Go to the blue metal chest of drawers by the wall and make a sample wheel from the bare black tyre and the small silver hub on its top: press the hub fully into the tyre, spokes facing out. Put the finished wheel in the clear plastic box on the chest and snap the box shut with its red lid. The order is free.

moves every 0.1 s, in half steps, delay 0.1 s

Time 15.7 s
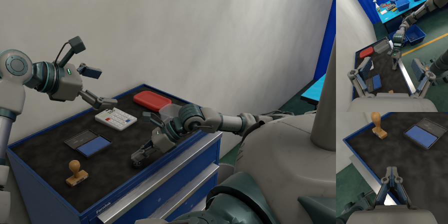C530 R473656443422562493491500600000e592642459 L462581416570546554543534416096e426607324

R502512501
R502514499
R502518499
hold
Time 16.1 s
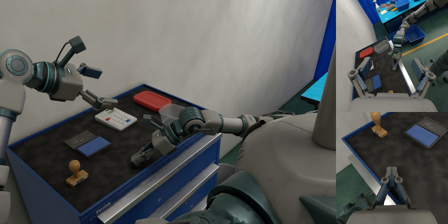C530 R473657443421561494491499600000e592642459 L463581416570546554543534416096e426607324

R502518499
hold
hold
R502506499500500494509
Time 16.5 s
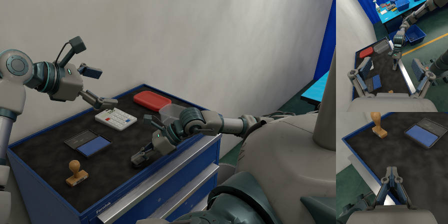C530 R473657443420560494491499600000e593642459 L463581416570546554543534416096e426607324

R502496499500500492529
R500490500500498485500
R499488498499498484540
R499488498500500485522
